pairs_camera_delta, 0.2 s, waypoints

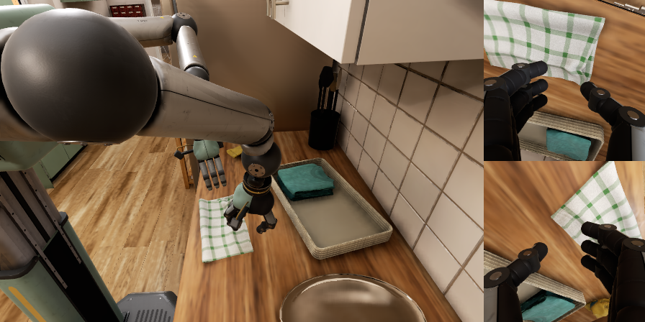R 20 159 658, -7 71 70, -91 -34 25, 40, tips 0 -30 145, 23 28 147, 0 28 147, -23 28 147. L -85 60 832, 22 90 38, -20 -34 92, 38, tips 0 29 145, 23 -28 146, 0 -28 147, -23 -28 147. Base. Camera 1524, -4 -83 -55

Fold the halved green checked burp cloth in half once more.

R: position x=+2 y=+2 z=-8 rotation rx=-0.8 ry=-4.9 rz=-4.9 grip=-1 thumb thumb_x=+0 thumb_y=+0 thumb_z=+0 index index_x=+0 index_y=+0 index_z=+0 middle middle_x=+0 middle_y=+0 middle_z=+0 ring ring_x=+0 ring_y=+0 ring_z=+0 | L: position x=-17 y=+0 z=-5 rotation rx=+1.4 ry=+1.0 rz=-0.7 grip=+1 thumb thumb_x=+0 thumb_y=+0 thumb_z=+0 index index_x=+0 index_y=-1 index_z=+0 middle middle_x=+0 middle_y=+0 middle_z=+0 ring ring_x=+0 ring_y=+0 ring_z=+0 | base forward=+0 left=+0 turn_left=+0.0
